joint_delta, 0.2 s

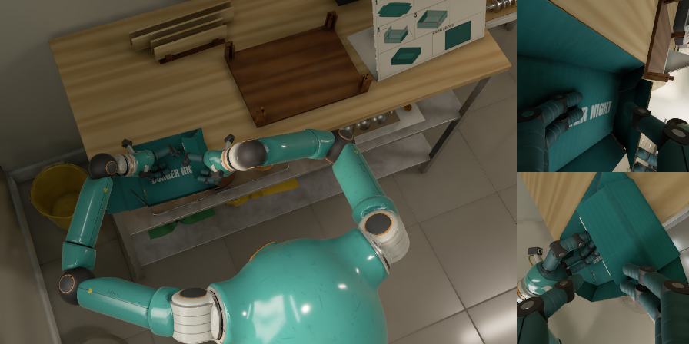R joints 86 30 -44 118 -127 89 37, 469 95 103, 39 50 -77, -47 -61 -64, 48, tips 0 -34 146, 12 33 147, -12 29 146. L joints 61 60 -26 96 -75 68 -50, 546 139 40, 11 -77 -63, 7 -63 78, 49, tips 0 34 146, 12 -33 147, -12 -33 147. Torso joints 408. Base. Camera -224 311 1642, 37 -22 -90, -39 -92 7

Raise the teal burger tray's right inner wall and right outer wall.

R480552535544537507488502t500500500i500500500m500503500 L493496501494502499490509t500500500i500495500m500488500 B500500500
